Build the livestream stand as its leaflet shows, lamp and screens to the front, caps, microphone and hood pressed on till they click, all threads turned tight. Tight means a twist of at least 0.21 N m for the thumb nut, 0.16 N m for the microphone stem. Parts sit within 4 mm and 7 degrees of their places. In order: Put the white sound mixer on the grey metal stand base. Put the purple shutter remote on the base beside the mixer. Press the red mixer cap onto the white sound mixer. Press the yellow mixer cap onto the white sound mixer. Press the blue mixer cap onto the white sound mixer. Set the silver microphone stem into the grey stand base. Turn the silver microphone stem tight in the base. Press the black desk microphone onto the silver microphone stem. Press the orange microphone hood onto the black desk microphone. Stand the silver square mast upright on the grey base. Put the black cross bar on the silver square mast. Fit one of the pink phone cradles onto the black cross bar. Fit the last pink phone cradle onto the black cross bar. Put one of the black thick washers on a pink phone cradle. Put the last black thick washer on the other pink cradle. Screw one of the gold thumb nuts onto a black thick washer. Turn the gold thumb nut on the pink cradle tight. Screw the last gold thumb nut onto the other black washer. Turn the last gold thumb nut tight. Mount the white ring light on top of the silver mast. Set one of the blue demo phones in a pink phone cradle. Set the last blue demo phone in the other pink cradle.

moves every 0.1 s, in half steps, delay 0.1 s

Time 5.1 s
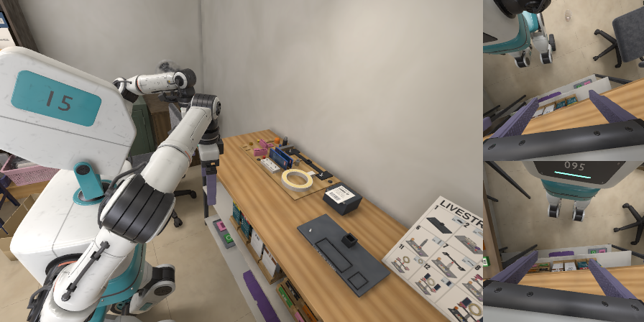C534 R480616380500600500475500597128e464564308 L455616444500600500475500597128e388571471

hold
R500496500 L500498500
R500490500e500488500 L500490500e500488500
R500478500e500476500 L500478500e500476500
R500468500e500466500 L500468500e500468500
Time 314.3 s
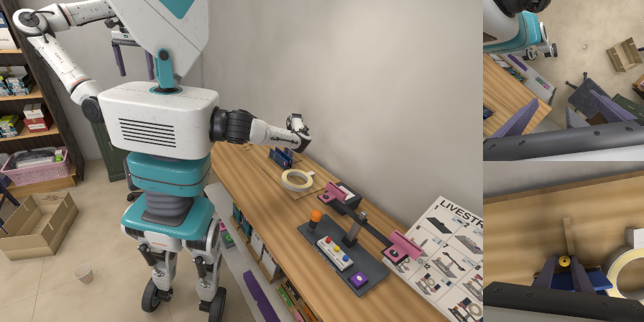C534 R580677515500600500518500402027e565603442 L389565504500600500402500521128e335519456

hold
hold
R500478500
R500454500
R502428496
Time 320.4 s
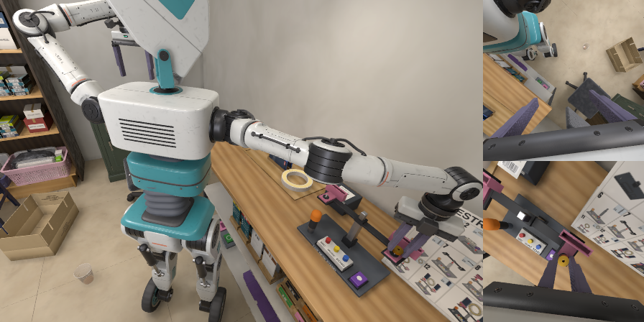C534 R624639342498600504582504443026e550564346 L389565504500600500402500521128e335520456

R500508500
R500510500
R498508499
R500504500
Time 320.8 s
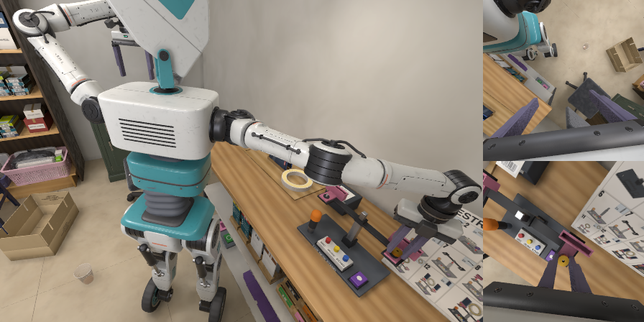C534 R624641342498600504582504443026e551565346 L389565504500600500402500521128e335520456

hold
hold
hold
R500500500502502501500
R498500499
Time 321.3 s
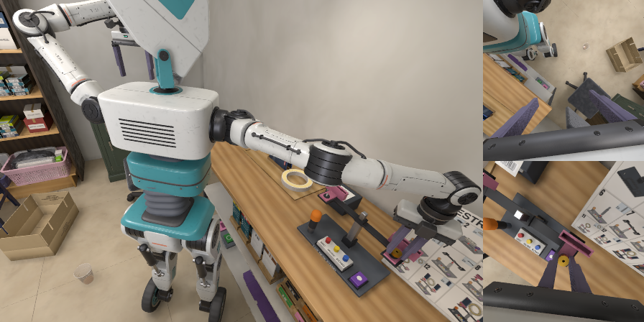C534 R624641342498600504582504443026e551565346 L389565504500600500402500521128e335520456

hold
R497500501
R497500501500502500500
R498500499499516502500
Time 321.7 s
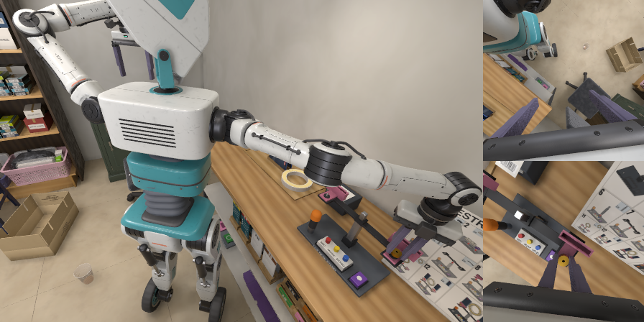C534 R623641342498600505582505442026e551566346 L389565504500600500402500521128e335520456

R500500500499534502500
R500500500498564504500
R500500500498590504500e498498499
R502500501497600503500
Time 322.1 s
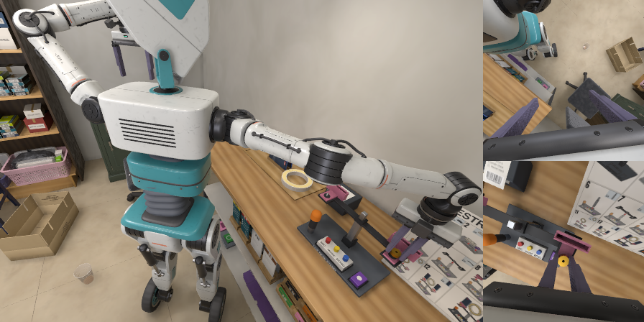C534 R623641342497600505562506422025e551564347 L389565504500600500402500521128e335520456

R502500501498602504500
R500502500498602504500
R500502500497602503500
R500500500496602505500e499492502
